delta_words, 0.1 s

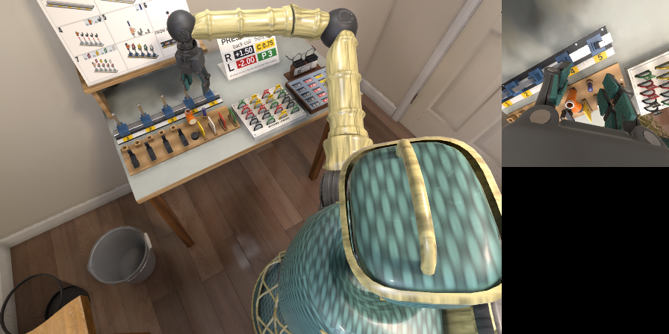R -208 690 768, -1 100 7, 97 2 -24, 57. Base. Camera 817, -1 86 51, 100 1 0

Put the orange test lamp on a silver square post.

R left 2 down 3 near 15 tipnear 1 cw 8 tipleft 1 open 2 B500500500
